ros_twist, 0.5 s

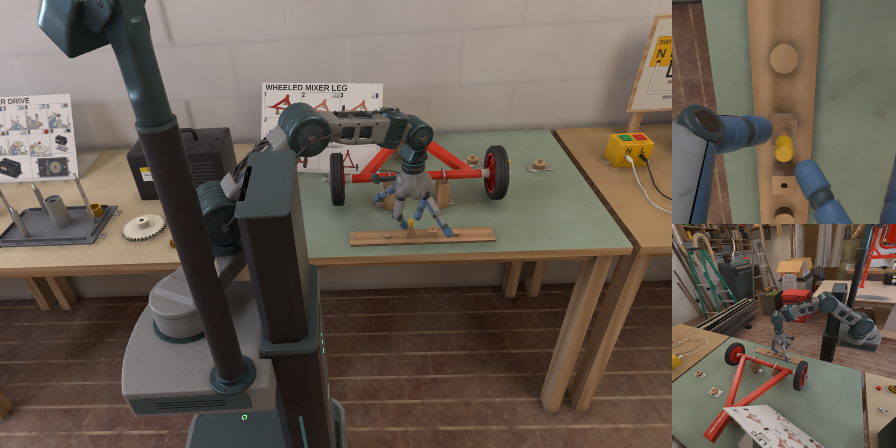R -473 -336 67, 0 0 -100, -74 -68 0, 32, tips 0 -26 158, 124 0 138, 0 26 158, -124 0 138. Base. Camera -296 752 875, 2 -80 -60, -100 2 -6

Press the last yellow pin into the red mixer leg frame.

twist: {linear: {x: 0.000, y: 0.000, z: -0.008}, angular: {x: 0.00, y: 0.00, z: 0.00}}
gripper: {position: 0.022}
thumb: {thumb_x: 0.000, thumb_y: 0.011, thumb_z: 0.001}
index: {index_x: 0.000, index_y: 0.000, index_z: 0.000}
middle: {middle_x: 0.000, middle_y: -0.010, middle_z: -0.001}
ring: {ring_x: 0.000, ring_y: 0.000, ring_z: 0.000}
cmd_vel: {linear: {x: 0.000, y: 0.000}, angular: {z: 0.000}}
